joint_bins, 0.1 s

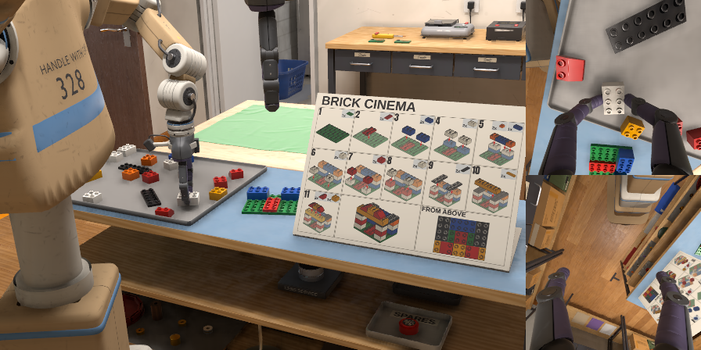R joints 137 14 -110 90 -84 45 71, 375 -163 410, 0 0 -100, 0 100 0, 126, tips 0 -74 146, 0 74 147. L joints 64 79 -107 124 -55 -27 35, 189 421 30, 0 0 -100, 3 100 0, 28, tips 0 23 146, 0 -21 147. Torso joints 635. Base. Camera 356 -963 594, 1 93 -36, 100 -3 -5

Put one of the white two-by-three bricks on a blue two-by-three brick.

128 128 128 128 128 128 128 255 128 128 128 128 128 128 135 124 134 123 117 137 130 20 128 120 122 128 137 119 128 128 128 128
